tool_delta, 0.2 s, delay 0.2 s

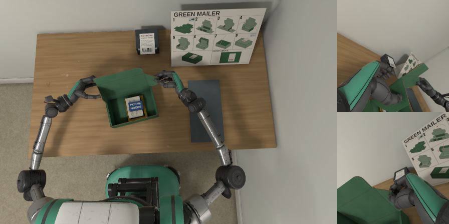R -50 946 323, -94 31 14, 15 0 99, 0, tips 18 43 123, 23 55 125, 5 55 124, -12 54 121, -28 53 109. L -307 945 280, 99 12 -1, 0 -9 -100, 56, tips 15 -10 125, 21 -81 126, 4 -81 125, -13 -82 121, -28 -84 109. Base. Camera 1928, 0 98 18, 100 0 0

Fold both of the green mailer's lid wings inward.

R500500500500500500500t504526486i497484493m500491495r501497498l500501500 L500501510506501498494t500497500i500503500m500502500r500501500l500501500
